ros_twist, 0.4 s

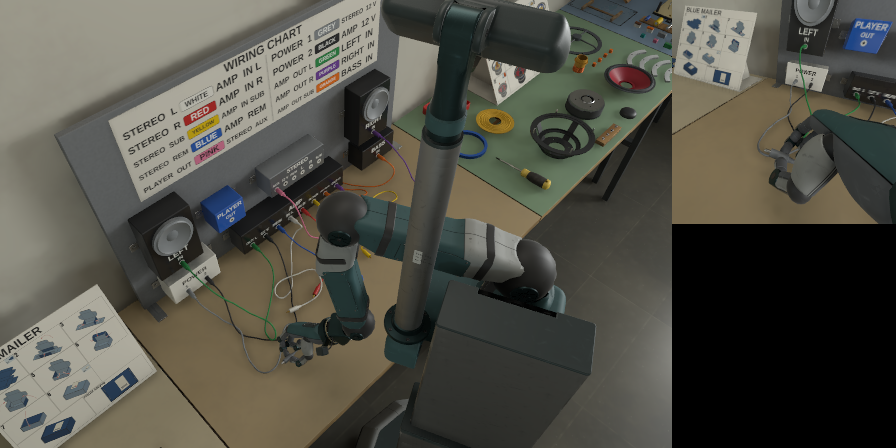R -69 443 48, -50 22 -84, 42 91 -1, 1, tips 18 35 106, 19 56 108, 7 45 63. Base. Camera -611 102 1326, 60 23 -77, 36 -93 0

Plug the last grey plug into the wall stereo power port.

twist: {linear: {x: 0.135, y: 0.026, z: 0.073}, angular: {x: -0.24, y: 0.24, z: -0.58}}
gripper: {position: 0.000}
thumb: {thumb_x: 0.000, thumb_y: 0.000, thumb_z: 0.000}
index: {index_x: 0.000, index_y: 0.000, index_z: 0.000}
middle: {middle_x: 0.000, middle_y: 0.000, middle_z: 0.000}
cmd_vel: {linear: {x: 0.000, y: 0.000}, angular: {z: 0.000}}
